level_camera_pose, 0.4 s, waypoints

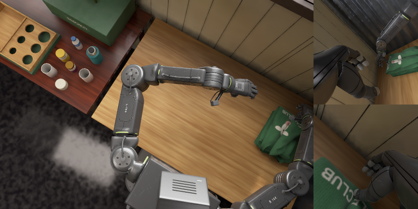R 734 1178 174, 1 100 1, 52 -2 86, 39, tips 12 13 104, 18 65 105, 3 65 105, -11 66 102, -23 68 92. L 351 896 198, 37 93 -5, -92 37 12, 49, tips 13 -9 105, 18 -70 105, 3 -70 105, -11 -71 102, -24 -73 92. Base. Camera 1248, 0 98 18, 100 0 0
R683794293501600501552498586039t500500500i500500500m500500500r500500500l500500500 L588724300537593495408537512049t500500500i500500500m500500500r500500500l500500500 B500500500

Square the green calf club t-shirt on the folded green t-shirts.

R682780292505599509553490584039t500501500 L588724299537593495408537512049r500501500
